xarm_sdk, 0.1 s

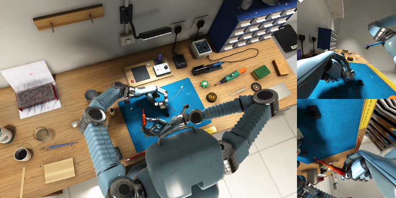R 349 -10 129, 71 69 14, -44 59 -68, 15, tips 17 73 126, 26 104 127, 7 104 127, -10 65 57, -22 62 51. L 445 -135 52, -72 -28 -63, -19 96 -21, 16, tips 15 -73 127, 27 -104 128, 8 -106 127, -9 -64 58, -22 -62 51. Camera 100 156 1187, 32 -19 -93, -34 -94 8
right.set_servo_cartesian([348.5, -9.6, 128.9, -78.5, 46.4, -37.4])
right.set_gripper_position(114)
right.move_thumb(17.0, 72.6, 126.4)
right.move_index(25.6, 103.5, 127.2)
right.move_middle(7.1, 103.7, 127.4)
right.move_ring(-10.1, 64.5, 57.2)
right.move_little(-22.0, 62.4, 50.8)
left.set_servo_cartesian([444.6, -135.4, 52.4, -162.1, -48.2, 177.9])
left.set_gripper_position(127)
left.move_thumb(15.0, -72.7, 126.9)
left.move_index(26.7, -104.3, 127.5)
left.move_middle(7.5, -106.4, 127.3)
left.move_ring(-9.3, -64.0, 58.1)
left.move_little(-22.0, -62.4, 50.9)

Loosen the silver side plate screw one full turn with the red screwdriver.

right.set_servo_cartesian([339.4, -30.1, 136.0, -86.0, 45.0, -35.8])
right.set_gripper_position(4)
right.move_thumb(18.8, 85.9, 121.3)
right.move_index(24.6, 94.1, 125.1)
right.move_middle(6.4, 94.3, 124.8)
right.move_ring(-10.5, 64.9, 56.9)
right.move_little(-21.3, 62.4, 50.6)
left.set_servo_cartesian([442.9, -136.6, 49.0, -162.7, -48.1, 178.4])
left.set_gripper_position(12)
left.move_thumb(17.1, -88.5, 120.9)
left.move_index(24.6, -94.2, 125.2)
left.move_middle(6.7, -95.4, 125.1)
left.move_ring(-9.5, -64.4, 58.1)
left.move_little(-21.4, -62.3, 50.6)
